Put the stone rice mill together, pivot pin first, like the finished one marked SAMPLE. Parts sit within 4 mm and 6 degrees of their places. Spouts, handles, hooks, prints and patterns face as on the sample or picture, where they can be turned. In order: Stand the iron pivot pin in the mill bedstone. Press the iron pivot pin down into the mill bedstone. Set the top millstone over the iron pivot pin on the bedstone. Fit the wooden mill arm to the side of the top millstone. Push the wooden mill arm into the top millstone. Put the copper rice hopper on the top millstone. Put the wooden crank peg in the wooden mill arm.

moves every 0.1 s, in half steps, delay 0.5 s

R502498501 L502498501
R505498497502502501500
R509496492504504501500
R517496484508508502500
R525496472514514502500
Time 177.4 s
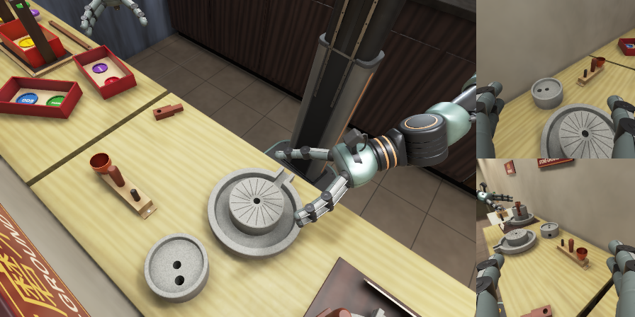C554 R423601435525527407403504475126t500425646i512574647m488574647e480561516 L531611322408536482486513598126t500575645i512426647m488426647e646575381

R535496461518520503500
R542494452522524505500
R545494449524524503500
R543492449524524503500
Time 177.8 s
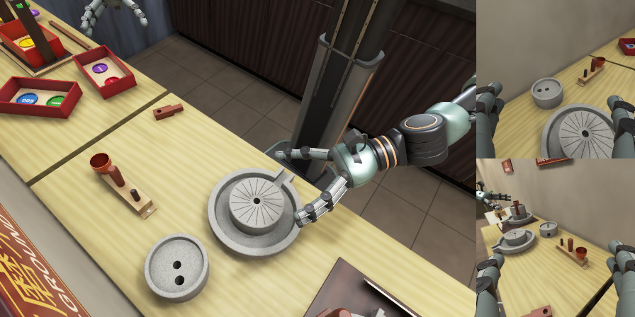C554 R424601434523529407403504477126t500425646i512574647m488574647e480561518 L531611322409536482486513598126t500575645i512426647m488426647e646575381

R541492450522524505500
R536494457518522503500
R527496468514516502500
R519496479512512502500
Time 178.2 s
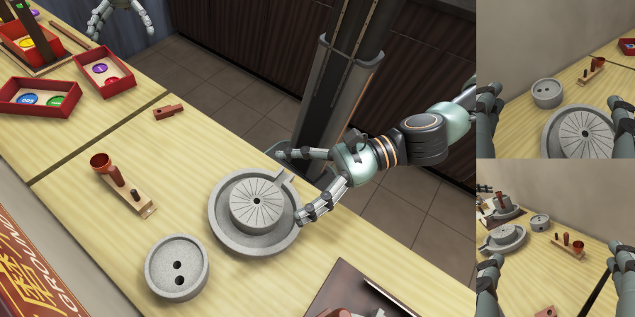C554 R430601426509541409400503492126t500425646i512574647m488574647e485559526 L531611322409536482486513598126t500575645i512426647m488426647e646575381

R509496490
R505498497502502501500
hold
hold
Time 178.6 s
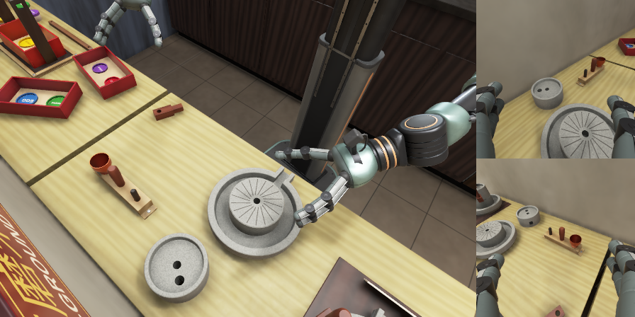C554 R437601417496553415400501506126t500425646i512574647m488574647e490561527 L531611322409536482486513598126t500575645i512426647m488426647e646575381

hold
hold
R503496503
hold
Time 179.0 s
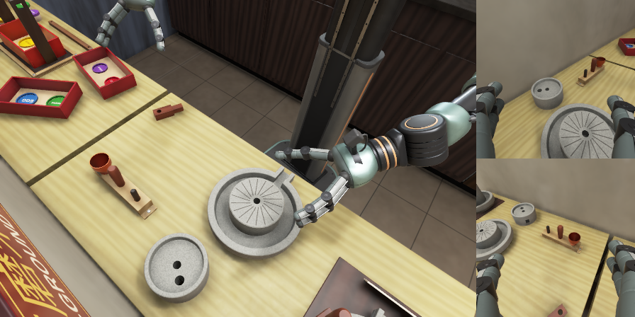C554 R439600414490557419401500512126t500425646i512574647m488574647e493564525 L531611322409536482486513598126t500575645i512426647m488426647e646575381

hold
R504498501
B504496496
B513488486
B525476474
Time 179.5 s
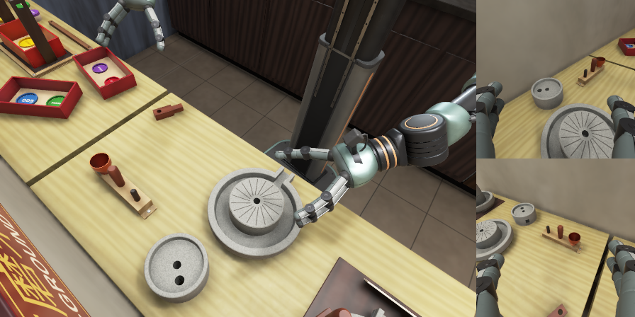C554 R439600414491557419401500512126t500425646i512574647m488574647e493564525 L531611322409536482486513598126t500575645i512426647m488426647e646575381

B534467465
R482508503 B537464463
B532469467
B521480478
B508492490
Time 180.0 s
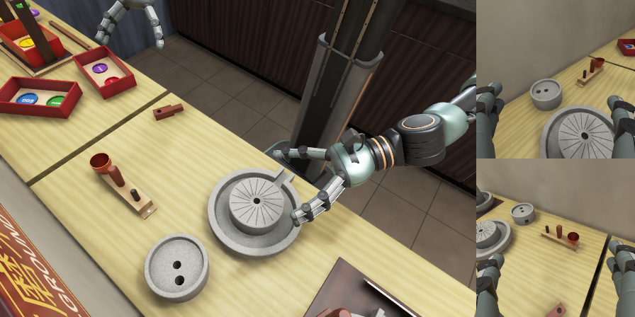C554 R438599416489557419401500513126t500425646i512574647m488574647e491564527 L528611323408536483487513598126t500575645i512426647m488426647e643575380

hold
hold
hold
hold
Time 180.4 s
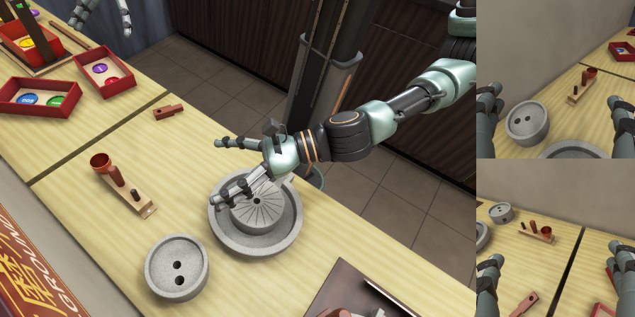C554 R413601431482557420403501523126t500425646i512574647m488574647e480564536 L493611329407537492497513599126t500575645i512426647m488426647e616575375

hold
hold
hold
hold
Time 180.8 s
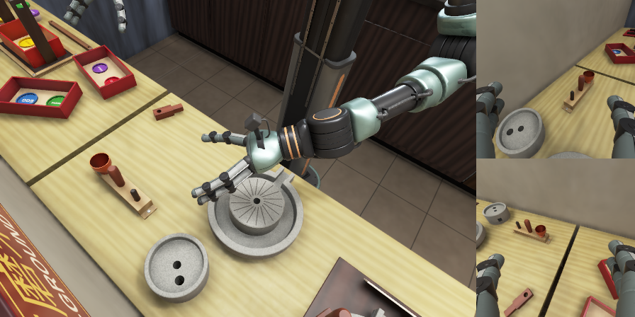C554 R413599434480557420403500524126t500425646i512574647m488574647e479563538 L492611331407536494499513599126t500575645i512426647m488426647e613574374

hold
hold
R498504499 L498504499
R497518501e501518498 L497516501e498518499
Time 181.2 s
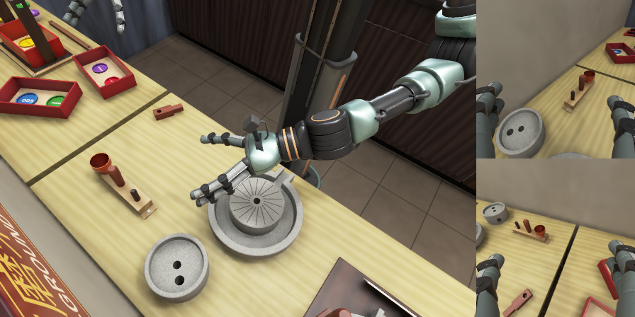C554 R411601434480557421403500525126t500425646i512574647m488574647e479564537 L490611331407536494499513599126t500575645i512426647m488426647e612575374

R499532502e500534500 L499532502e500534500
R504546501e501546498 L502546501e499546502
R504550501e504552495 L504552499e497548503
R504550501e504550495 L504550499e497546503
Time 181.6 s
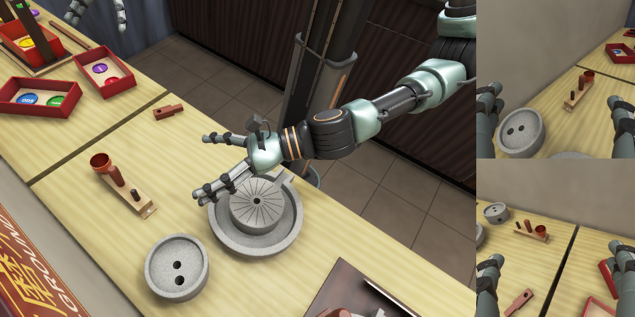C554 R412600434480557421403500524126t500425646i512574647m488574647e479564538 L491611331407536494499513599126t500575645i512426647m488426647e612575374

R502544501e501546498 L502544501e497544501
R502540501e500544500 L500540500e500544500
R502540501e500544500 L502542501e500544500
R502540501e500542500 L502540501e500542500
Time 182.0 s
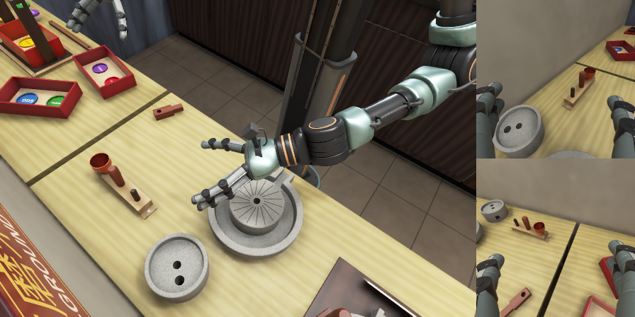C554 R411605434480557421403500524126t500425646i512574647m488574647e479570537 L490616331407536494499513599126t500575645i512426647m488426647e612581375

R502540501e500542500 L504538501e502542501
R502538501e497542501 L502538501e503542499
R502530501e494538505 L502532501e504542495
R502518501e494526506 L502520501e504530495
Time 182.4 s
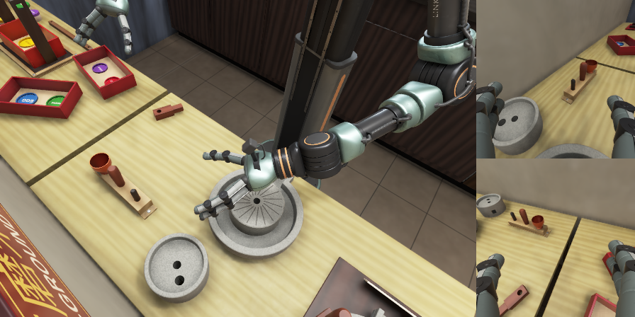C554 R411616434480557420403500524126t500425646i512574647m488574647e479579536 L490627331407536494498513599126t500575645i512426647m488426647e611590375

hold
hold
hold
hold
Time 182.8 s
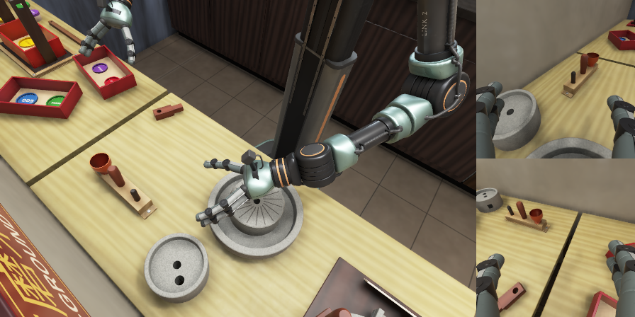C554 R411625434480557420403500524126t500425646i512574647m488574647e479588537 L490635331407536494498513599126t500575645i512426647m488426647e612599375

hold
L491504503t500492500i500509500m500509500
L477508506503502499500t500488500i500512500m500512500
L457516510504506495500t500489500i500511500m500511500
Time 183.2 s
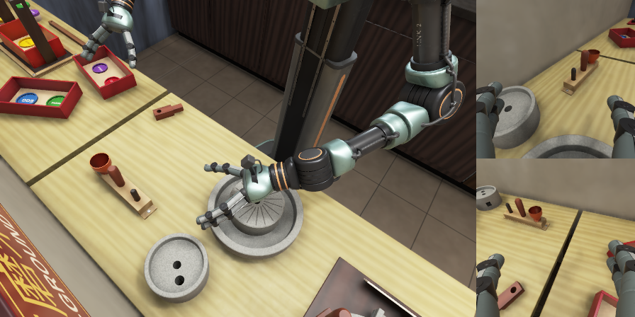C554 R411627434480557421403500524126t500425646i512574647m488574647e478591537 L490638331407536494499513599126t500575645i512426647m488426647e612602374

L439526514506508494500t500491500i500511500m500511500
L421534519506510494500t500493500i500511500m500511500
L409540522509512492500t500494500i500511500m500511500
L402540524509512490500t500494500i500511500m500511500
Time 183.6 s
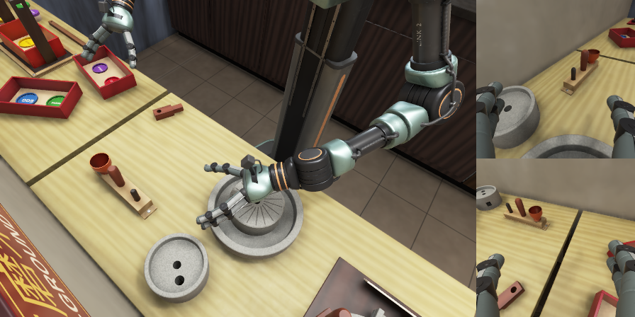C554 R411627434480557421403500524126t500425646i512574647m488574647e479591537 L490638331407536494499513599126t500573646i512428647m488428647e611603375

L402540524509512490500t500494500i500511500m500511500
L414536521507510492500t500493500i500511500m500511500
L426530517507508492500t500492500i500511500m500511500
L448522513504506493500t500491500i500512500m500512500
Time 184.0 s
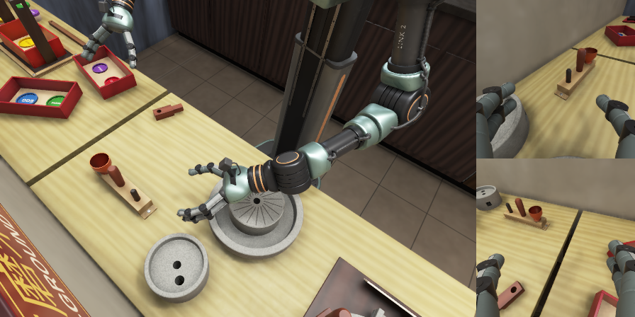C554 R411627434480557421403500524126t500425646i512574647m488574647e479591537 L478644334408539500504510599099t500560646i512444647m488444647e596609379

L469512507503504497500t500491500i500511500m500511500
R504498501 L488506505t500491500i500505500m500505500
Lt500491500i500504500m500504500
Lt500489500
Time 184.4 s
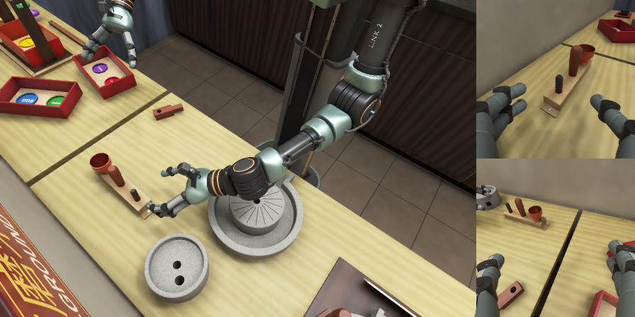C554 R411627434480557421403500524126t500425646i512574647m488574647e479591537 L458652339411544510512503599078t500552646i512457647m488457647e573612380

Lt500493498i500508498m500508498
Lt500497500i500501500m500501500
Lt500498500i500499500m500499500
hold
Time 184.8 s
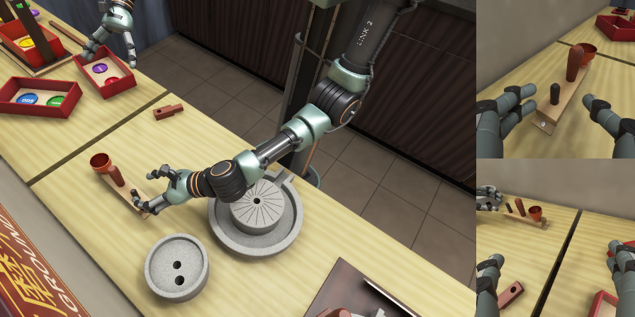C554 R411628434480557420403500524126t500425646i512574647m488574647e479591538 L450656341413547514516500599056t500542646i512469647m488469647e563611379

L504496499
hold
hold
hold
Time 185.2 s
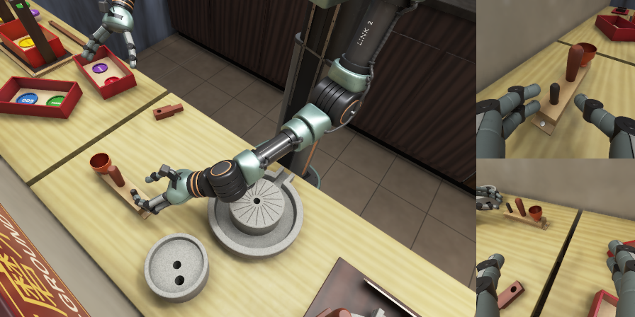C554 R411628434480557420403500524126t500425646i512574647m488574647e479591538 L450656341413547514516500599043t500532646i512472647m488472647e563611379

L496504501t500495500i500505500m500505500
L489508503
L480514504500502500500t500495500i500505500m500505500
L474520504t500495500i500505500m500505500
L474522504t500495500i500505500m500505500
L478520504t500495500i500505500m500505500
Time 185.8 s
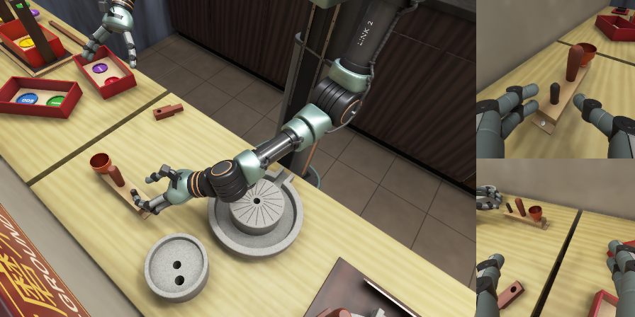C554 R411628434480557420403500524126t500425646i512574647m488574647e479591538 L450656341413547514516500599043t500531646i512471647m488471647e564611379

L485514502t500495500i500505500m500505500
L491506501t500495500i500505500m500505500
L497502501t500495500i500505500m500505500
Lt500495500i500505500m500505500
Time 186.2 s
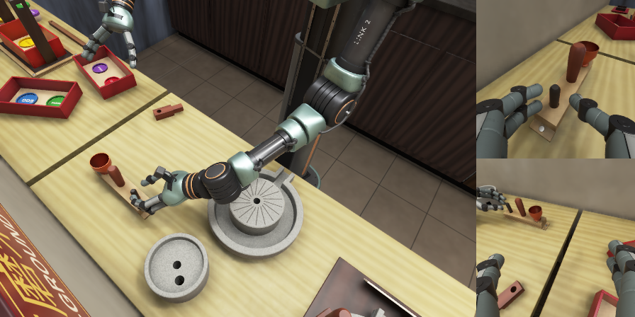C554 R411628434480557420403500524126t500425646i512574647m488574647e479591538 L447658341413547515516500599033t500526646i512476647m488476647e559610378

Lt500495500i500505500m500505500
Lt500499500i500505500m500502500
L502496501t500494497i500504498m500505498
R504498501 L502494501t500481491i500513494m500514494
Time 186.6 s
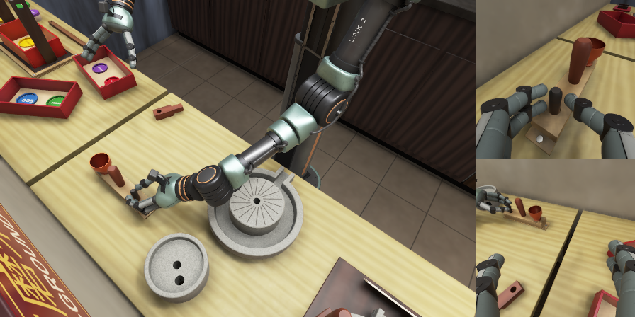C554 R411628434480557420403500524126t500425646i512574647m488574647e479591538 L442662342413547515517500599019t500519646i512482647m488482647e555609377

R505498504 L502488501t500471483i500521489m500523489
R510498507 L502476501t500469481i500524487m500525487
R516496509 L502466501m500526487
R519496512 L504458501t500471483
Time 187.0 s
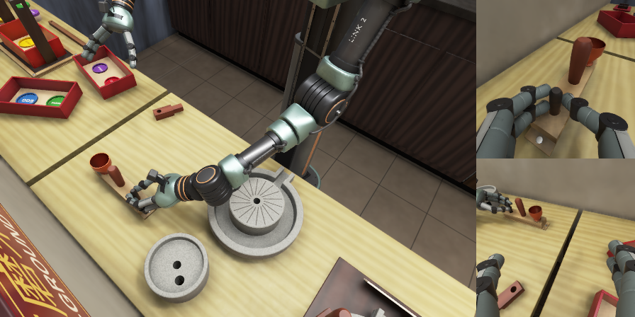C554 R411628434480557420403500524126t500425646i512574647m488574647e479591538 L442662342413547515516500599012t500515646i512487647m488486647e554609377

R522498515 L507456504i500524488
R522498515 L519456512
R522498515 L533462523500502500500
R522498515 L556470536500504500500
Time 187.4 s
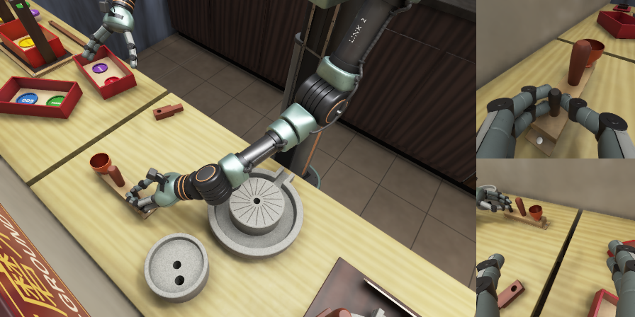C554 R412628435480557421403500524126t500425646i512574647m488574647e479590539 L442661342413547515517500599008t500512644i512488646m488487646e555609378

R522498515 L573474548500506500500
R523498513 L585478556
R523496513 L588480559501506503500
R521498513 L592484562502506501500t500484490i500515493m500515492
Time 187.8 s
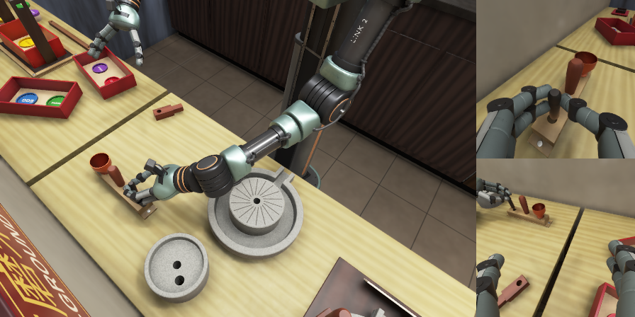C554 R416628438480557421403500525126t500425646i512574647m488574647e479585544 L443652343413547515516500599008t500512644i512488646m488487646e558610380

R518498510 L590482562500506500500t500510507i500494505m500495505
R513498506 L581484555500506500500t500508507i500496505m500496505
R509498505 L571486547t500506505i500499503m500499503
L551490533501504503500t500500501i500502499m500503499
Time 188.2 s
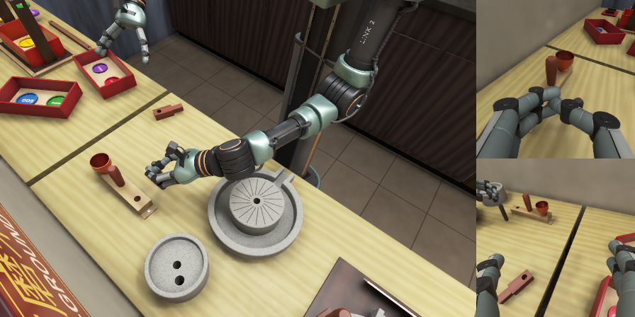C554 R420628440480557421403500524126t500425646i512574647m488574647e479579549 L457647352414548517519500598000t500499638i512498642m488498642e572613388

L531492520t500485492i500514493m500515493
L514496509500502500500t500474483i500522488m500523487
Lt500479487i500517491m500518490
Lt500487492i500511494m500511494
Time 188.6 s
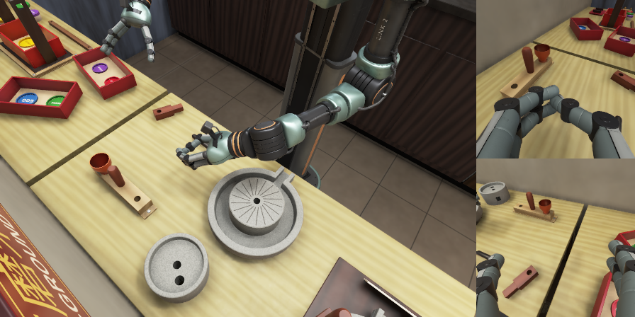C554 R423628443480557420403500524126t500425646i512574647m488574647e478574553 L474643364414548520523500597000t500503643i512495645m488495646e590612398

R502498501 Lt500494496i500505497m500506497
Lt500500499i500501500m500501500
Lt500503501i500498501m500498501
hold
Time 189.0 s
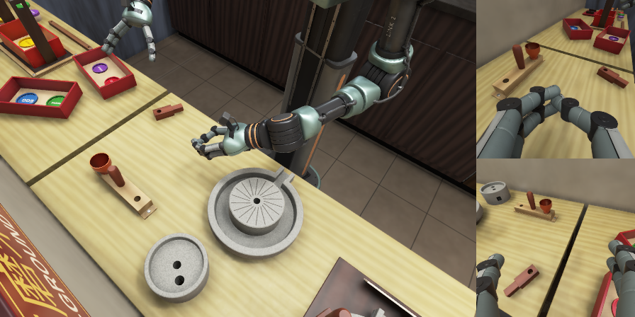C554 R424628443480557420403500524126t500425646i512574647m488574647e478573553 L482642369414547521524500597000t500502643i512498645m488498645e597610401

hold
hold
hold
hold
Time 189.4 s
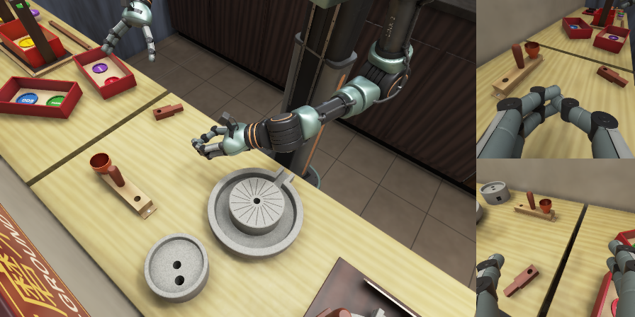C554 R423628443480557420403500524126t500425646i512574647m488574647e478573553 L482642369415547522525500597000t500503643i512498645m488498645e597610401

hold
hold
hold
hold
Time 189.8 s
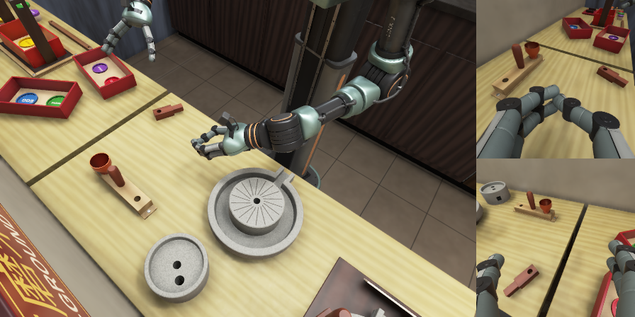C554 R423628443480557420403500524126t500425646i512574647m488574647e478573553 L482642369415547522525500597000t500505644i512496646m488496646e597610401

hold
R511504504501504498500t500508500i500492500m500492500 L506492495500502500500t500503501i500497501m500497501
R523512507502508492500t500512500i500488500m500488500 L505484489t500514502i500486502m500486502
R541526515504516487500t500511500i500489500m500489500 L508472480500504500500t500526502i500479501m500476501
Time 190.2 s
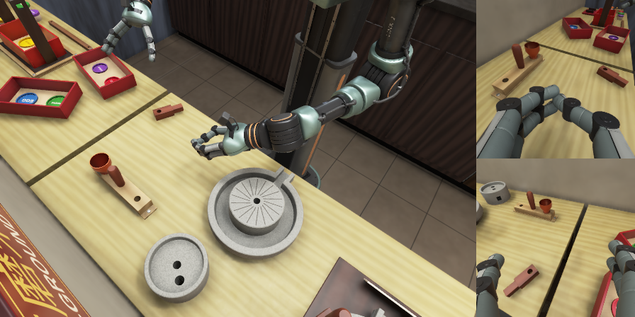C554 R423628443480557420403500524126t500425646i512574647m488574647e478573553 L482642369415547522525500597000t500505644i512496646m488496646e597610401

R559536520506524481500t500509499i500490499m500490499 L509460471500506500500t500526501i500473500m500474500
R575548528505532476500t500507500i500489500m500489500 L511448464499508497500m500481499
R585556531507536471500t500506500i500489500m500489500 L511440459499508497500
R588560534510540469500t500506500i500488500m500488500 L512438455499508497500t500502500i500496500m500496500
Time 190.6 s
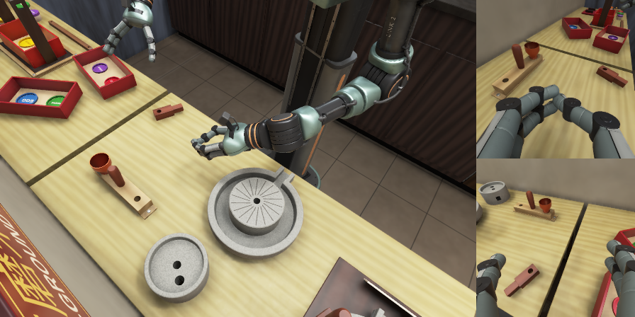C554 R424628443480557421403501525126t500427646i512572647m488572647e478572553 L482642369415547522525500597000t500505644i512496646m488496646e597610401

R590562534510540469500t500507500i500489500m500489500 L512436454499510497500m500499500
R590562534510540469500t500507500i500489500m500489500 L512438455499510497500
R588562534510538469500t500508500i500488500m500488500 L512438455499508497500
R588564534510538468500t500509500i500488500m500488500 L512436455499508497500
